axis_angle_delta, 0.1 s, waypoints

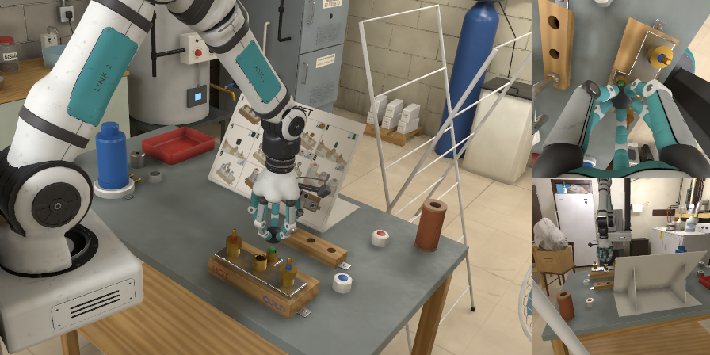R 532 22 982, 0 0 -100, -93 36 0, 26, tips 0 -20 147, 20 -6 146, 13 18 147, -12 17 147, -20 -7 146. Base. Camera -124 -728 1609, 57 69 -45, 79 -61 6

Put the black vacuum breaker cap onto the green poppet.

position: 0.0 0.0 -0.6; rotation: -0.96 -0.19 0.22 0.2; gripper: 1.2; thumb: 0.0 1.0 -0.5; index: -1.1 0.4 -0.6; middle: -0.8 -1.1 -0.6; ring: 0.8 -1.3 -0.7; little: 1.3 0.4 -0.7
base: 0.0 0.0 0.0
